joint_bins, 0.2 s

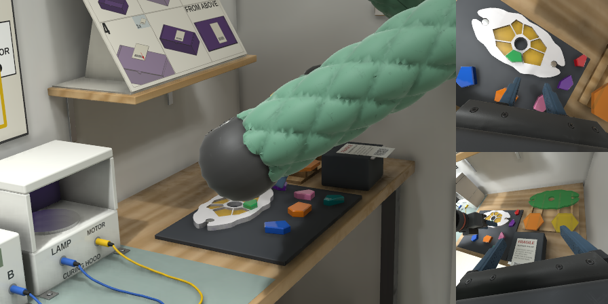R joints 105 -9 143 144 145 102 -156, 497 -382 188, 77 24 -59, 21 -97 -11, 110. L joints 58 17 -90 110 -145 96 99, 620 -120 68, 39 6 -92, 14 -99 0, 46. Torso joints 797. Camera 175 1313 578, 35 -89 -29, -93 -35 -4

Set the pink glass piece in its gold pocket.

128 128 128 128 128 128 128 255 129 123 121 130 127 121 112 107 128
